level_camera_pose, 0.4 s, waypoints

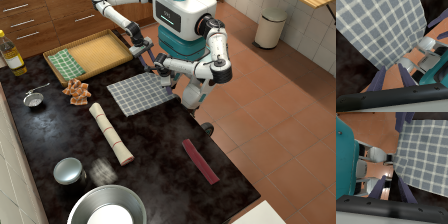R -99 1097 1273, 33 94 -3, -79 26 -55, 46. L 11 1099 1094, 15 95 26, -4 -26 96, 46. Base. Camera 1897, 0 77 64, 100 0 0
R475774568533594497421526445046 L503775523515595526496474596046 B500500500

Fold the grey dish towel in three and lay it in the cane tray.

R474765567523597501417520447046 L504765520515598515532481593046
